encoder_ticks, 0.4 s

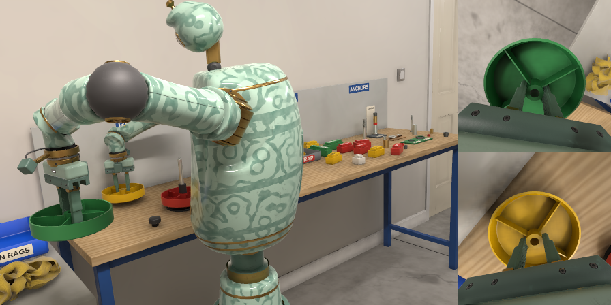R joints 82 73 -102 74 -109 78 -112, 432 -558 56, 0 0 -100, -100 0 0, 31. L joints 125 55 -121 121 129 -92 128, 398 254 230, 0 0 -100, 66 -75 0, 31. Torso joints 381. Base. Camera 119 1161 532, -7 -97 -21, -99 9 -8
2986,2874,891,2886,806,2941,779,31,3471,2678,672,3425,3516,1002,3509,31,381,0,0,2048

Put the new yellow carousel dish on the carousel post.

3150,2926,881,2972,719,3134,739,0,3471,2679,672,3425,3515,1003,3509,0,382,0,0,2048
